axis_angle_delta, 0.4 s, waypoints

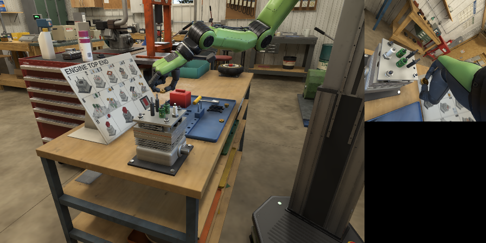R 581 -400 1012, 7 -33 -94, 98 -17 13, 7, tips 17 31 107, 18 61 108, 6 45 64, -10 42 58. Base. Camera 1016 198 1240, -60 -68 -42, -75 67 -1

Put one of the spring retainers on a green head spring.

position: 6.1 7.5 5.2; rotation: 0.83 0.33 0.45 6.9; gripper: 0.0; thumb: 0.0 0.3 -0.2; index: 0.1 -0.5 -0.2; middle: 0.0 0.0 0.0; ring: 0.0 0.0 0.0
base: 0.0 0.0 0.0
